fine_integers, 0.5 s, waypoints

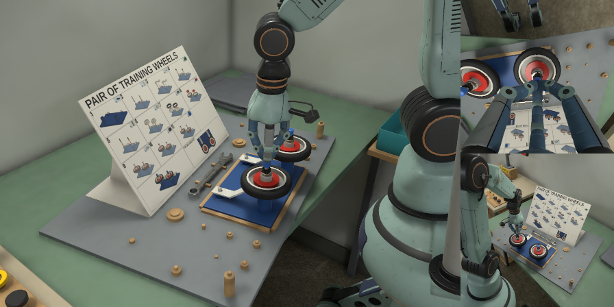R 272 77 175, 0 0 -100, 64 77 0, 0, tips 0 -7 148, 7 4 148, -7 4 148. Base. Camera 35 789 644, 35 -77 -53, -91 -42 0
27209,7669,17538,10611,29562,-9,0,0,-687,14763,741,450,14762,-655,425,14810,0,0,0

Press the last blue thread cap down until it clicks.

27174,7706,15374,10646,29600,-2,3716,0,2391,12380,-2804,-1607,11171,3000,-1725,11000,-10,17,0
